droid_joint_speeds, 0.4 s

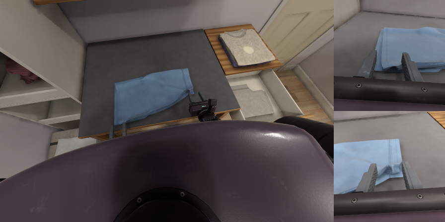R joints -52 24 -15 136 27 -9 7, 381 -216 259, 95 -1 -31, -2 -100 0, 44. L joints -35 47 -58 122 70 10 18, 304 188 224, 99 -1 -14, -1 -100 0, 44. Torso joints 732. Base. Camera 107 -12 776, 38 -8 -92, -20 -98 0

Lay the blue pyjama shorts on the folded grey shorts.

[0.00, 0.01, 0.00, 0.00, -0.01, 0.00, -0.02, 0.60, 0.01, 0.00, 0.01, 0.00, -0.01, -0.01, 0.00, 0.60, 0.000, 0.000, 0.000, 0.000]
